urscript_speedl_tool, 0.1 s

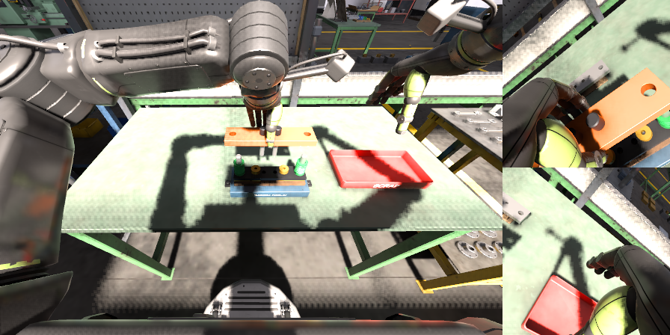R 296 195 337, 0 100 -1, 0 1 100, 96, tips 15 -12 123, 21 106 124, 4 106 125, -13 107 122, -28 104 102. L 45 247 329, 7 100 -1, -7 0 -100, 48, tips 16 -18 124, 21 -81 125, 4 -80 126, -12 -79 121, -27 -77 109. Base. Head 0 48. Camera 449, 0 74 67, 100 0 0

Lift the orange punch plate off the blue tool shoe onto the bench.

speedl(in_tool([0.004, -0.002, -0.002, 0.00, 0.00, 0.00]), a=5) # right
rq_move(0) # right
set_thumb([0.000, 0.000, 0.000]) # right
set_index([0.000, 0.000, 0.000]) # right
set_middle([0.000, 0.000, 0.000]) # right
set_ring([0.000, 0.000, 0.000]) # right
set_little([0.000, 0.000, 0.000]) # right
speedl(in_tool([-0.229, -0.006, -0.034, 0.00, 0.00, 0.00]), a=5) # left
rq_move(168) # left
set_thumb([0.000, 0.000, 0.000]) # left
set_index([0.000, 0.000, 0.000]) # left
set_middle([0.000, 0.000, 0.000]) # left
set_ring([0.000, 0.000, 0.000]) # left
set_little([0.000, 0.000, 0.000]) # left
set_base([0.000, 0.000, 0.00])
set_head([0.00, 0.00])
